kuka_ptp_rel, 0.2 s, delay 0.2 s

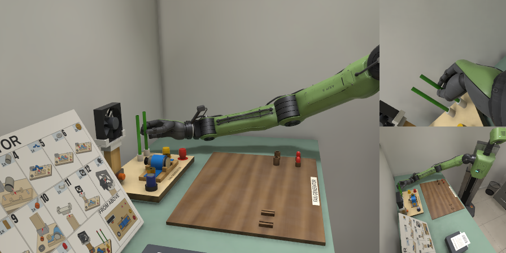R joints 13 58 46 24 145, 561 -677 107, 94 34 1, 33 -94 4, 6, tips 17 37 124, 24 59 125, 7 58 124, -10 44 56. Torso joints 630. Base. Camera 999 366 428, -48 -84 -27, -86 51 -3

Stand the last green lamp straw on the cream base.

PTP_REL {A1 -0.06, A2 0.09, A3 0.15, A4 -0.01, A5 0.05}
GRIP(0.0)
SET_thumb({thumb_x 0.2, thumb_y -4.4, thumb_z 1.2})
SET_index({index_x 0.4, index_y 1.5, index_z 0.1})
SET_middle({middle_x 0.6, middle_y 2.7, middle_z 0.9})
